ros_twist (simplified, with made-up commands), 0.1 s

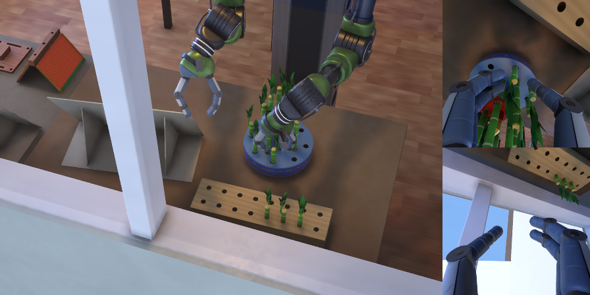R 657 -70 377, 59 28 -75, -52 85 -9, 41, tips 0 -29 146, 12 28 147, -12 28 147. L 521 96 161, -11 -5 -99, 49 -87 -1, 34, tips 0 26 146, 12 -25 147, -12 -25 147. Base. Camera 1700 464 1602, -59 -27 -76, -39 92 -2

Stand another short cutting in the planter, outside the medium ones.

right_twist: {linear: {x: 0.000, y: 0.000, z: 0.000}, angular: {x: 0.00, y: 0.00, z: 0.00}}
right_gripper: {position: 0.041}
right_thumb: {thumb_x: 0.000, thumb_y: 0.000, thumb_z: 0.000}
right_index: {index_x: 0.000, index_y: 0.000, index_z: 0.000}
right_middle: {middle_x: 0.000, middle_y: 0.000, middle_z: 0.000}
left_twist: {linear: {x: 0.044, y: 0.038, z: 0.065}, angular: {x: 0.00, y: 0.00, z: 0.09}}
left_gripper: {position: 0.034}
left_thumb: {thumb_x: 0.000, thumb_y: 0.000, thumb_z: 0.000}
left_index: {index_x: 0.000, index_y: 0.000, index_z: 0.000}
left_middle: {middle_x: 0.000, middle_y: 0.000, middle_z: 0.000}
cmd_vel: {linear: {x: 0.000, y: 0.000}, angular: {z: 0.00}}
